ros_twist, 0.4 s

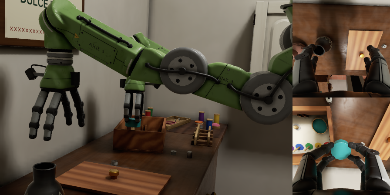R 594 -146 126, -2 11 -99, -22 97 12, 34, tips 20 -25 145, 18 25 145, -18 24 145, -18 -25 145. L 637 246 170, 0 0 -100, 0 -100 0, 126, tips 18 74 147, 18 -74 147, -18 -74 147, -18 74 147. Base. Camera 203 926 359, 31 -94 -14, -95 -31 5

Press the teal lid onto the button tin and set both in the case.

right_twist: {linear: {x: -0.064, y: -0.158, z: -0.028}, angular: {x: 0.38, y: 0.07, z: -0.01}}
right_gripper: {position: 0.019}
right_thumb: {thumb_x: 0.000, thumb_y: 0.000, thumb_z: 0.000}
right_index: {index_x: 0.000, index_y: 0.000, index_z: 0.000}
right_middle: {middle_x: 0.000, middle_y: 0.000, middle_z: 0.000}
right_ring: {ring_x: 0.000, ring_y: 0.000, ring_z: 0.000}
left_twist: {linear: {x: 0.000, y: -0.004, z: 0.001}, angular: {x: 0.00, y: 0.00, z: 0.00}}
left_gripper: {position: 0.126}
left_thumb: {thumb_x: 0.000, thumb_y: 0.000, thumb_z: 0.000}
left_index: {index_x: 0.000, index_y: 0.000, index_z: 0.000}
left_middle: {middle_x: 0.000, middle_y: 0.000, middle_z: 0.000}
left_ring: {ring_x: 0.000, ring_y: 0.000, ring_z: 0.000}
cmd_vel: {linear: {x: 0.000, y: 0.000}, angular: {z: 0.000}}
